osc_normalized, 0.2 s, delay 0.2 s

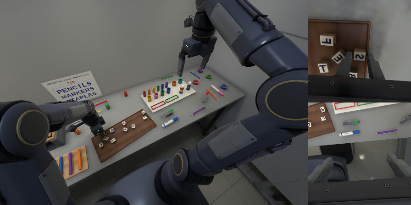R 336 -365 377, 0 0 -100, 0 -100 0, 110. L 444 95 36, 0 0 -100, 99 11 0, 31. Base. Camera 41 -37 648, 58 -30 -76, -46 -89 0

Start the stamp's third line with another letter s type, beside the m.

[0.000, 0.000, 0.000, 0.000, 0.000, 0.000, -1.00, 0.000, 0.000, 0.000, 0.000, 0.000, 0.000, 0.44, 0.000, 0.000, 0.000]
